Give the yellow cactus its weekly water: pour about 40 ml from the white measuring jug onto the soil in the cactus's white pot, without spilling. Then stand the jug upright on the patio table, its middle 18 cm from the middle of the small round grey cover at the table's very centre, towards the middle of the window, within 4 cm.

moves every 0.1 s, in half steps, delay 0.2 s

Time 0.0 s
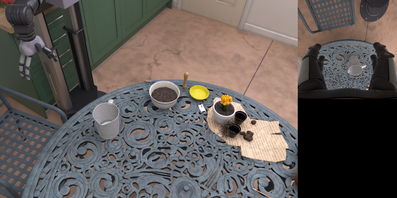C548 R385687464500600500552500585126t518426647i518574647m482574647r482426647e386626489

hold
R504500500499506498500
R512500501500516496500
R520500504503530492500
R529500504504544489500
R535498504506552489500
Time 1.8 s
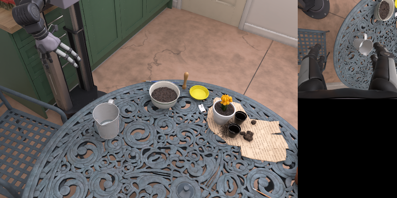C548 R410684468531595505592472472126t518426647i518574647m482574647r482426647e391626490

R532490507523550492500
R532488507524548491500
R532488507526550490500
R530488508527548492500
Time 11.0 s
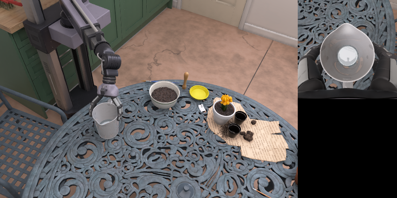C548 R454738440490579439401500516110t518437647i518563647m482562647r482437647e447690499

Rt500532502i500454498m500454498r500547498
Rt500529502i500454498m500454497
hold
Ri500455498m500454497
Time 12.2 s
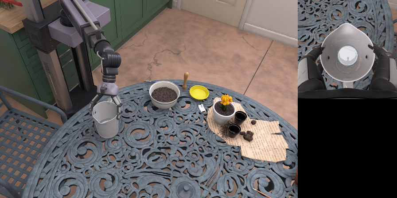C548 R454734440490579439401500516107t519438647i518560647m482560647r482440647e447686499

R498446501e499456503
R500448500e500456500
R500454500e499456498
R500466500e499462494
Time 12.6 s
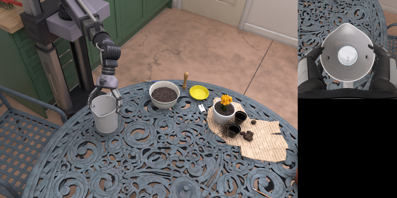C548 R454723440490577437401500516107t519438647i518560647m482560647r482440647e447676500

hold
hold
hold
R515502495502496499500
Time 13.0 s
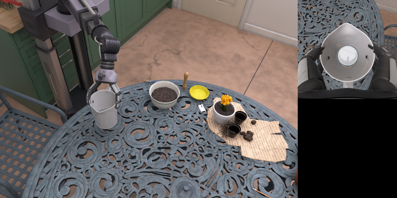C548 R454716440490579439401500516107t519438647i518560647m482560647r482440647e447668499

R532504488504492498500
R553508477508486498500
R569512473511480499500
R584514468513474500500
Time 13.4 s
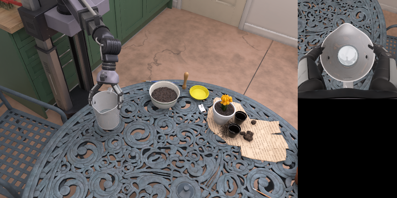C548 R456717439492579440401500514107t519438647i518560647m482560647r482440647e449668497

R593516468513472500500
R599516472515470500500
R597516477516468501500
R597516481517468503500
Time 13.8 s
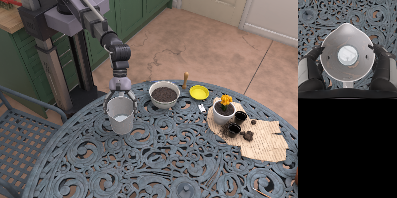C548 R475720432502585447400499495107t519438647i518560647m482560647r482440647e461668486

R599516485517466503500
R598516488518464505500t498527502i501455498m501454497r501544497
R596514493519462507500i501455498m501454497r501544497
R592514499519462507500i501455498m501454497r501544498
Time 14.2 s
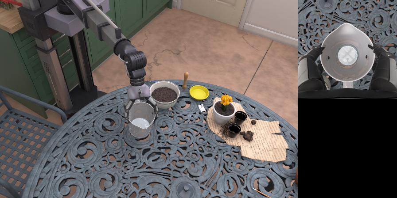C548 R497724428512591460404499470107t519438647i518560647m482560647r482440647e476668473

R584512505518464509500i501455498m501454497r501544498
R577510509516464510500i501455498m501454497r501544498
R576510511517462512500i501455498m501454497r501544498
R569508512515462513500i501455498m501454497r501544498
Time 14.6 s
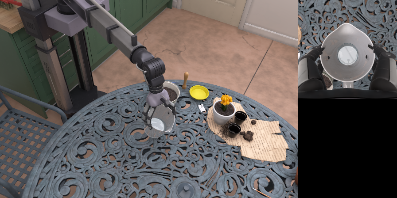C548 R515727428515596475415499448107t518438647i518560647m482560648r482440647e493668462

R567506515513462514500i501455498m501454497r501544498
R559504517511462515500i501455498m501454497r501544498
R557504518512462516500i501455498m501454497r501544498
R552502518512462516500i501455498m501454497r501544498
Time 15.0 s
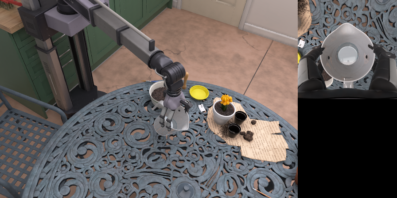C548 R533729431510599491436499423107t518438647i518561647m482560648r482440647e511668456

R548500518510464517500i501455498m501454497r501544498
R549498519508462518500
R546498518507462519500
R546496518505464520500
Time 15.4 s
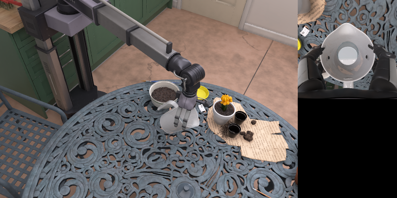C548 R543729435500600499458499409107t518438647i518561647m482560648r482440648e528668454

R543494517503464521500
R545492517503462521500
R544492515501464522500
R547490516498464521500
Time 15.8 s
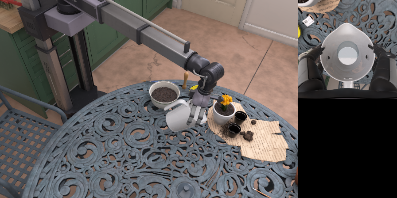C548 R554729439484599501489499401107t518438647i518561647m482560648r482440648e546668456

R544490515498466519500
R540488515499470516500
R536490512498474514500
R530490508496478511500
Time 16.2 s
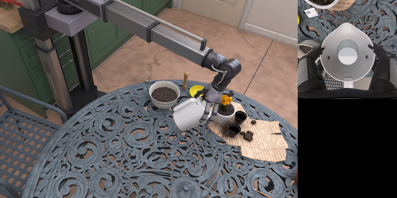C548 R563727442470595494517499401107t518438647i518561647m482560648r482440648e562668462

R526492508497484508500
R518494505499490507500
R512496501498492505500
hold
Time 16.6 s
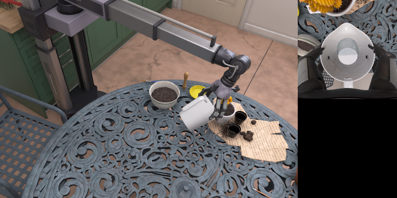C548 R570725444465593487533499406107t518438647i518561647m482560648r482440648e572668467

R501498502
hold
hold
hold
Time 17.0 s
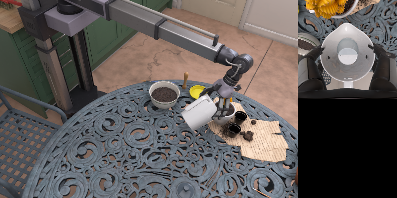C548 R572724444463592485536499407107t518438647i518561647m482560648r482440648e574668468

hold
hold
hold
hold
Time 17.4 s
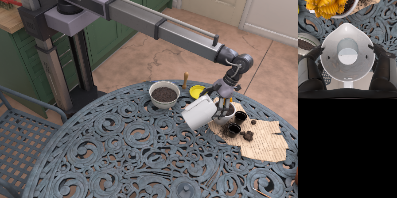C548 R572724445463592485536499407107t518438647i518561647m482560648r482440648e574668468

hold
Rt500528503r501543498
hold
hold
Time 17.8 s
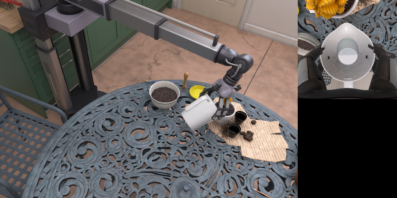C548 R572724445463592485536499407107t518438647i518561647m482560648r482440648e574668468

hold
hold
hold
hold
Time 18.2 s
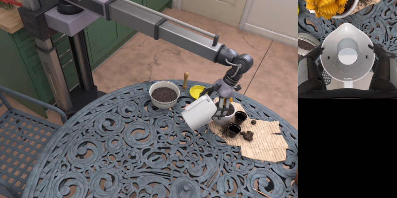C548 R572724445463592485536499407107t518437647i518561647m482560648r482440648e574668468

hold
hold
R506496504498500505500
R514492507495500509500
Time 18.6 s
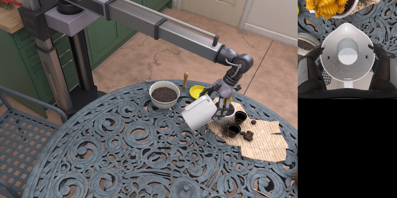C548 R572724445463592485536499407107t518437647i518561647m482560648r482440648e574668468

R521492508495500509500
R521492508497500508500
R519492507497500508500
R519492507495500509500
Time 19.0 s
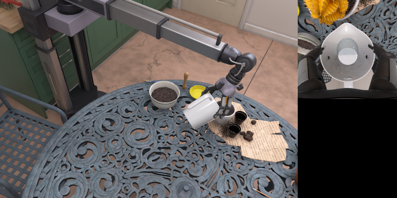C548 R574723446460590483536499407107t518437647i518561647m482560648r482440648e578668470

R516490506495500509500
R511490504495500509500
R508490503497500508500
R505490502498500510500
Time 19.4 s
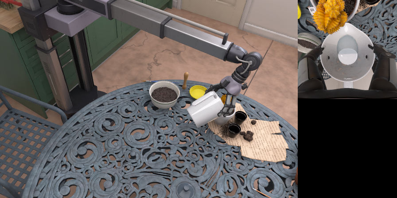C548 R578722447455587481536499407107t518437647i518561647m482560648r482440648e585668472

R505490502497500508500
R503492503497500508500
hold
R502496499497500503500
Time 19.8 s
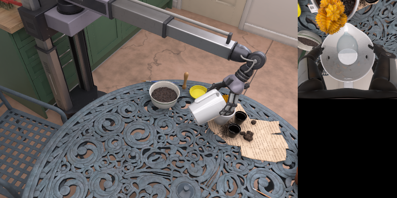C548 R579720447450584480536499407107t518437647i518561647m482560648r482440648e589668473

hold
R501496502499500503500
R501496502i501454498r501542498
R503494501499500503500
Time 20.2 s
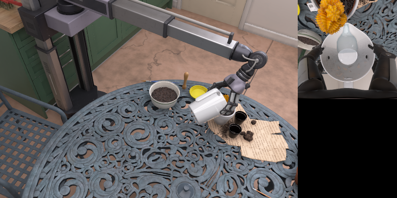C548 R580719447448583478536499407107t518437647i518561647m482560648r482440648e590668474

R501494502499500503500
R501496502499500503500
R500496500499500503500
R502496499498500505500
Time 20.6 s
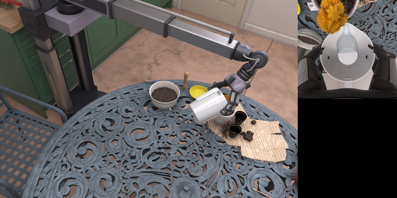C548 R580719448447582478536499407107t519437647i518561647m482560648r482440648e591668474

R503496501
hold
R501496502
R501494502499500503500
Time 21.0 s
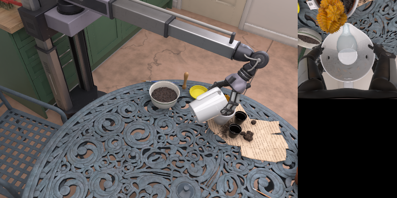C548 R580718447446581478536499407107t519437647i518561647m482560648r482440648e592668474

hold
R503494501499500503500
hold
R500496500499500503500
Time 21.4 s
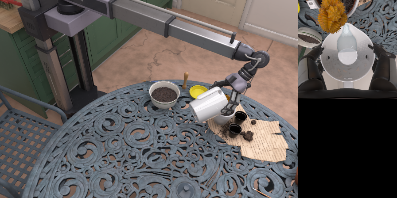C548 R580718448445580477537499407107t519437647i518561647m482560648r482440648e593668475

hold
hold
R498504501501500497500
R495510498503500492500
